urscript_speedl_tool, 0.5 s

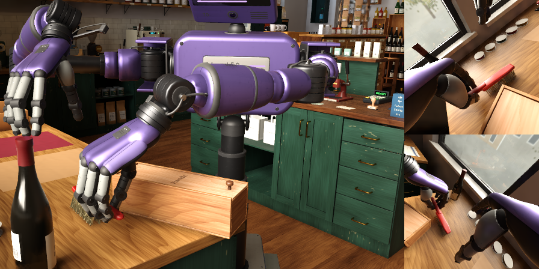R -410 269 1151, 13 99 -5, -33 -1 -94, 168, tips 26 -19 216, 37 181 219, 7 183 219, -22 184 213, -49 180 180. L -235 446 970, -9 99 7, 85 4 52, 15, tips 29 -61 217, 37 -104 220, 7 -101 219, -21 -98 213, -48 -101 191. Camera 515, 0 25 97, 100 -2 0

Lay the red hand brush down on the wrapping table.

speedl(in_tool([0.000, 0.000, 0.000, 0.00, 0.00, 0.00]), a=5) # right
rq_move(0) # right
set_thumb([0.000, 0.000, 0.000]) # right
set_index([0.000, 0.000, 0.000]) # right
set_middle([0.000, 0.000, 0.000]) # right
set_ring([0.000, 0.000, 0.000]) # right
set_little([0.000, 0.000, 0.000]) # right
speedl(in_tool([0.000, 0.000, 0.000, 0.00, 0.00, 0.00]), a=5) # left
rq_move(214) # left
set_thumb([-0.001, 0.057, 0.015]) # left
set_index([0.002, -0.042, 0.009]) # left
set_middle([-0.001, -0.027, 0.006]) # left
set_ring([-0.001, -0.024, 0.002]) # left
set_little([0.000, -0.019, 0.000]) # left
